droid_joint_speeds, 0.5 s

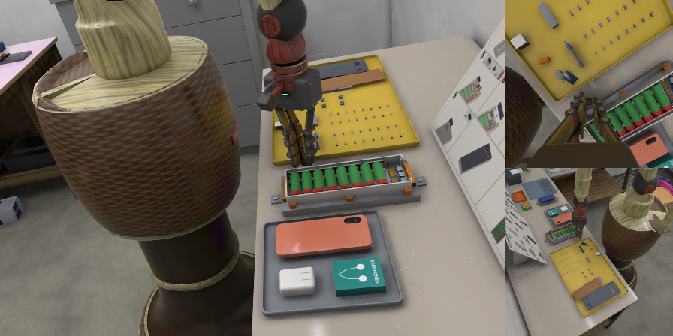R joints 17 14 42 120 6 4 -86, 356 -98 803, 1 0 -100, 89 -45 0, 12. Torso joints 254. Camera 435 -822 1314, -20 79 -58, 98 11 -19

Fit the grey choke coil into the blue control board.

[-0.60, -0.14, -0.11, 0.17, -0.17, 0.08, -0.01, 0.94, 0.000]
